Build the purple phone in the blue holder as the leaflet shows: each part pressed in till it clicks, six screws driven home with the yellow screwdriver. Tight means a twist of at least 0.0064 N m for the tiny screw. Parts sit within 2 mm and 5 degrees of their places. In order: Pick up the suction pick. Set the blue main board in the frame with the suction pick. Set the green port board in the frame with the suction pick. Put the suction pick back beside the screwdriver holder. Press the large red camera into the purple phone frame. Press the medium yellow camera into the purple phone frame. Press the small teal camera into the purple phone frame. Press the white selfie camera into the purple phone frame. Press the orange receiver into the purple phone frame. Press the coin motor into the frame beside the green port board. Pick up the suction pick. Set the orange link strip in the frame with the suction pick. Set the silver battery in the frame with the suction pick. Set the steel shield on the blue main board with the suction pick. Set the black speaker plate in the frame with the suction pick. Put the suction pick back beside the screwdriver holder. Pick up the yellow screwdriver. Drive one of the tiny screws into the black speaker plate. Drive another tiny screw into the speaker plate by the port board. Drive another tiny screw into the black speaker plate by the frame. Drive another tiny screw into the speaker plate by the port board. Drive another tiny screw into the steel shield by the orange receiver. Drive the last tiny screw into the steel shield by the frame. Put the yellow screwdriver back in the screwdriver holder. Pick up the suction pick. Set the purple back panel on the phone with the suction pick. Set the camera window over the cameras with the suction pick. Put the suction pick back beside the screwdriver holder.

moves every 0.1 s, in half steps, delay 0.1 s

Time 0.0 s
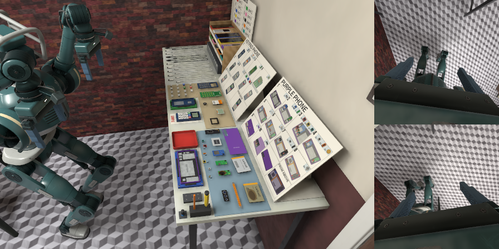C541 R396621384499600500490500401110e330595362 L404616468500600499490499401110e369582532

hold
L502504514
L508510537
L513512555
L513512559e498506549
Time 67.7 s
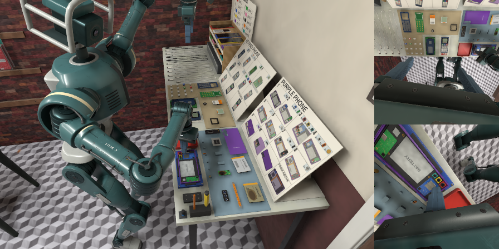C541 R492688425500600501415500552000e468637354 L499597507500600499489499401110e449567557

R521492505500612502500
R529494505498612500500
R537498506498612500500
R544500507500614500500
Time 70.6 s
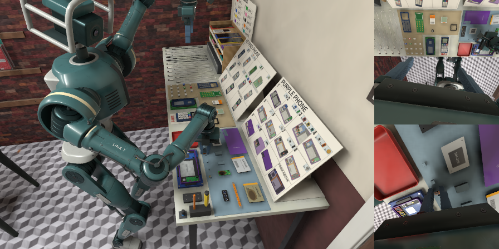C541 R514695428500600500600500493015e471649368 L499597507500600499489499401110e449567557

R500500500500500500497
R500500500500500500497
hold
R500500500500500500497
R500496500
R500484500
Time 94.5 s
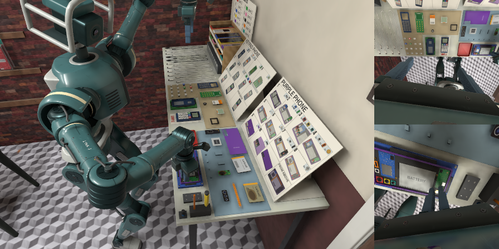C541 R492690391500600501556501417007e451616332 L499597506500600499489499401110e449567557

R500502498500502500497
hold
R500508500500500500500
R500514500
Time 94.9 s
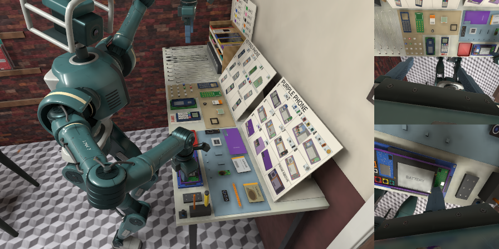C541 R492691391500600501556501417000e451616332 L499597506500600499489499401110e449567557

R498516500
hold
R498514500
hold
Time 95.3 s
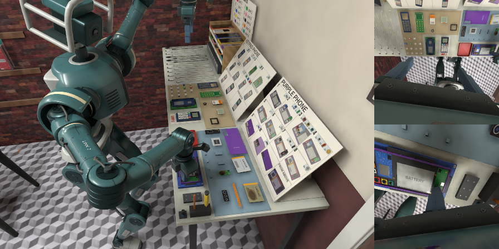C541 R492691391500600500556500417000e451616332 L499597507500600499489499401110e449567557

hold
hold
R498502500
R498488500500502500500
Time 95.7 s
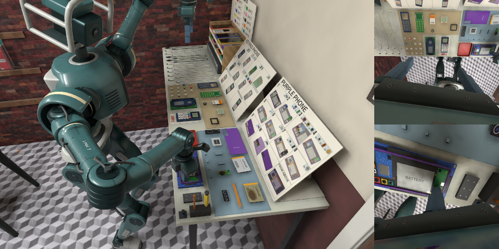C541 R492691391500600500556500417000e451616332 L499597507500600499489499401110e449567557

R500476500501510496500
R499466496502518489500
R500460474502524488500
R501458445504526487526
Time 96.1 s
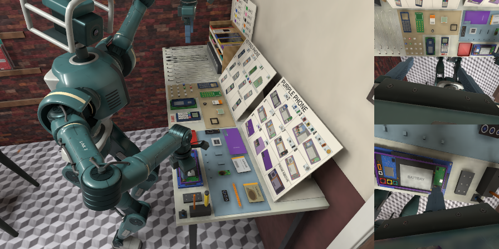C541 R492686390505600501548499412000e448615330 L499597507500600499489499401110e449567557

R500472409504528487500
R500490385504530485500
R500498387506530485500
R499500403506528487500
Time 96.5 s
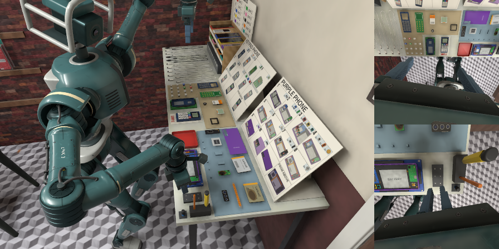C541 R492681370515599502528498404022e431615321 L499597506500600499489499401110e449567557

R499500429506526489500
R500500460505522491500
R499500482503512493500
hold
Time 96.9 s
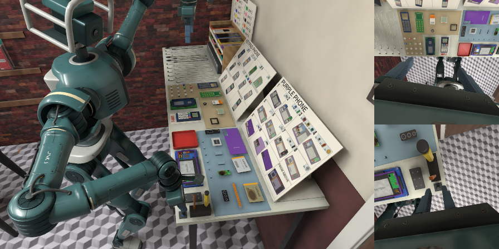C541 R492681357524597503510501401026e415617317 L499597507500600499489499401110e449567557

hold
R500502500
hold
hold
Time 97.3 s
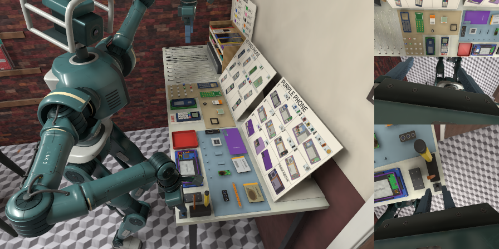C541 R492681357524597503511501401026e415617317 L499597507500600499489499401110e449567557

hold
R500510500
R500522500
R498538500
R498548500
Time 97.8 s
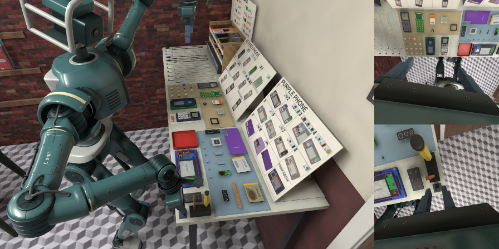C541 R492684357524597503511501401026e416618317 L499597507500600499489499401110e449567557

R498542500
R500528500
R500514500
hold
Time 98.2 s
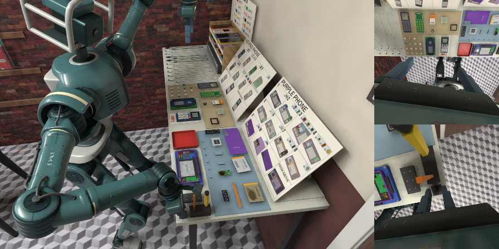C541 R492692357524597503511501401026e417619317 L499597507500600499489499401110e449567557

hold
R500500500500500500474
hold
hold
hold
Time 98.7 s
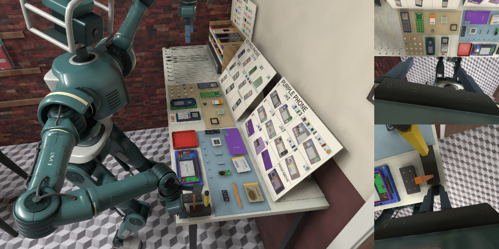C541 R492692357524597503511501401012e417619317 L499597507500600499489499401110e449567557

hold
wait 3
R500492500
R500482500
R500470500
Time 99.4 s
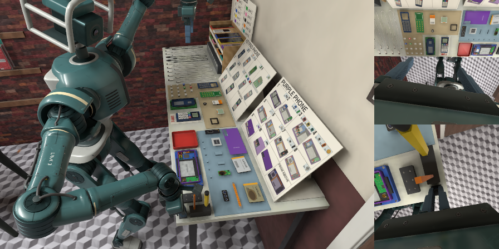C541 R492692357524597503511501401011e417619317 L499597507500600499489499401110e449567557

R499462506
R493452533e508484501 Le500500498
R492450564
R526466573
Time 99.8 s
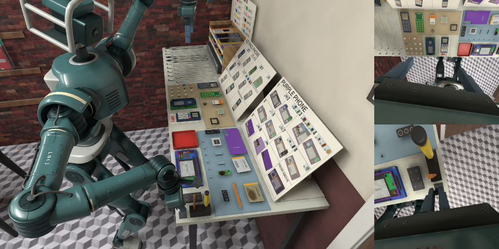C541 R491684360524597503511501401011e416617317 L499597506500600499489499401110e449567557

R569488564
R604502540
R623502521
R629500510e595494552
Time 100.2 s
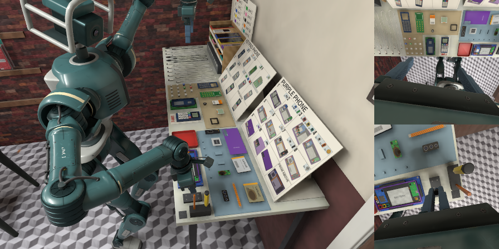C541 R506680373523597503511501401011e440615325 L499597507500600499489499401110e449567557

R631500508e593492560
R625508507
R610518505
R571528503
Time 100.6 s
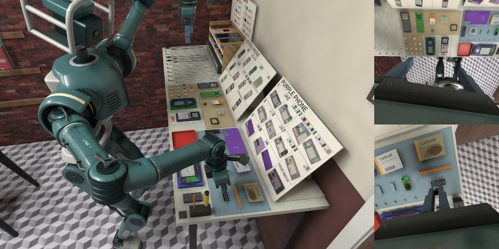C541 R530681375523597503511501401011e454614335 L499597507500600499489499401110e448568556

R530534499
R508524497
hold
hold
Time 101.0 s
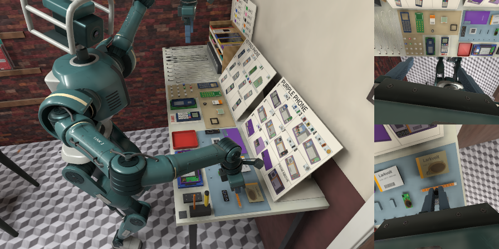C541 R540686375524597503511501401011e461618341 L499597506500600499489499401110e448568556

R500500500
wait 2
R502508502
R503516504
R502518502
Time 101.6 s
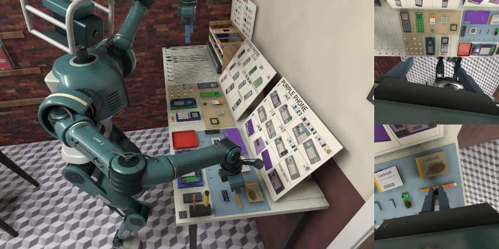C541 R540687375524597503511501401011e461618341 L499597507500600499489499401110e448568556

R500514500
R500512500
R500510500
hold
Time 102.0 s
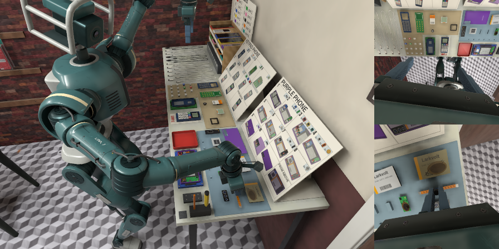C541 R540690375524597503511501401011e462620342 L499597507500600499489499401110e448568556

R500502500
R500494500
R500482500
R497474505
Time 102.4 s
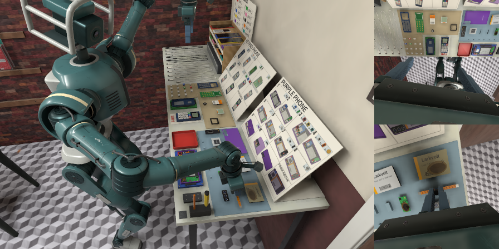C541 R540689375524597503511501401011e461619342 L499597506500600499489499401110e448568556

R489474510
R468478525
R446484545
R423490565
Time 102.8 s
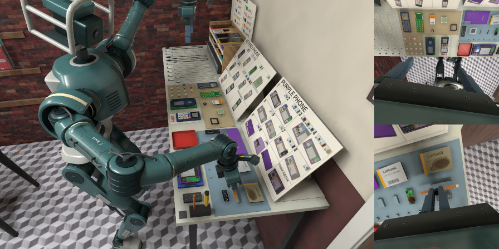C541 R534684381524597503511501401011e459616339 L499597506500600499489499401110e449568556

R409498577
R404500582
R403500580e500488500
R414504570
